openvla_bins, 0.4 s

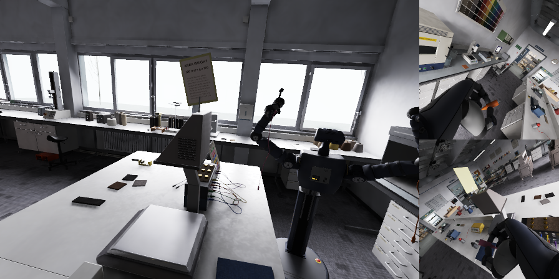R 404 -157 1084, 5 60 -80, -100 4 -3, 2, tips 18 34 106, 19 57 108, 7 44 64, -10 43 57, -22 41 52. L 1085 -36 810, -74 46 -48, -65 -33 68, 2, tips 18 -34 106, 18 -56 108, 7 -45 63, -10 -43 56, -22 -42 51. Base. Camera 761, 7 -97 -25

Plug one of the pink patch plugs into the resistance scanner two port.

128 128 128 128 128 128 0 128 128 128 128 128 128 128 128 128 128 128 128 128 128 128 128 128 128 128 128 128 1 128 128 128 128 128 128 128 128 128 128 128 128 128 128 128 211 123 101
